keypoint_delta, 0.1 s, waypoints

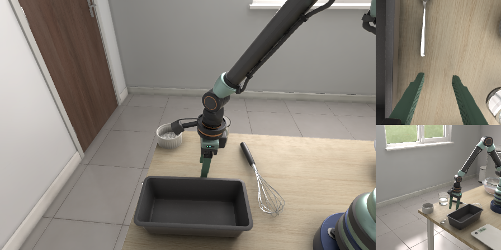R 38 452 406, -8 99 6, 3 -6 100, 50. Camera 489, -1 60 80, 100 1 0

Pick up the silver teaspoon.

R453500495500498530499502471
